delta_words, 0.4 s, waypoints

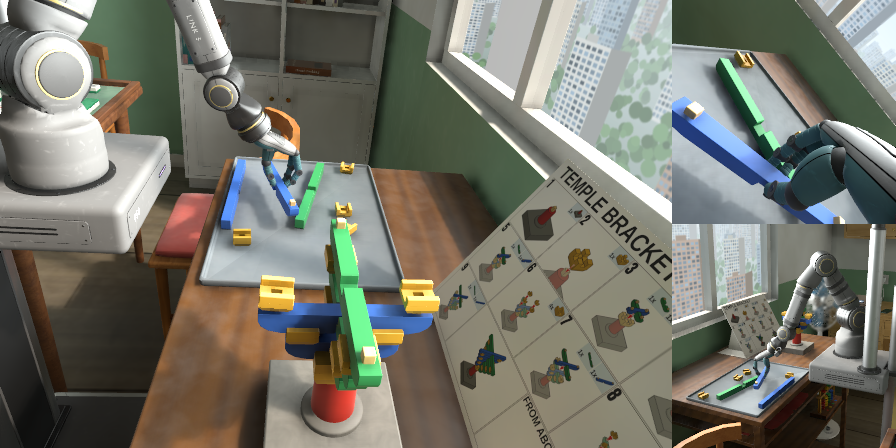R -72 427 874, 1 100 1, 98 -1 21, 12, tips 11 25 105, 23 49 106, 5 51 105. Base. Camera 493, 5 51 86, 100 -10 0

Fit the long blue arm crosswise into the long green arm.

R right 39 up 53 near 91 tipaway 0 close 12t505527489i495486494m499489495 B500500500
